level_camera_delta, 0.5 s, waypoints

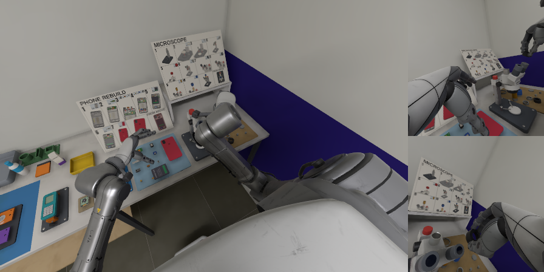R 61 422 499, -6 87 49, 29 -45 84, 28, tips 15 29 134, 25 72 135, 6 74 135, -11 47 60. L -216 519 373, 48 73 48, 9 50 -86, 104, tips 9 10 133, 25 -112 135, 7 -113 135, -11 -113 131. Base. Head -29 50. Camera 742, 0 77 64, 100 0 0

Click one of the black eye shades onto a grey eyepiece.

R431521454500505502485t503539484i498480493m499480492r500500500 L499500499 B500500500 E501500
